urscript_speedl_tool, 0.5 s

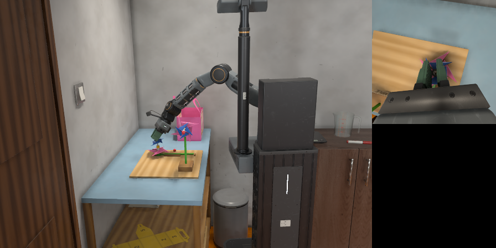R -191 578 1833, -57 81 -15, -27 -1 96, 14. Base. Camera 700, -1 27 96, 100 3 0

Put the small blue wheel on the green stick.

speedl(in_tool([-0.021, 0.000, -0.006, 0.01, 0.37, 0.01]), a=5)
rq_move(254)
set_base([0.000, 0.000, 0.000])
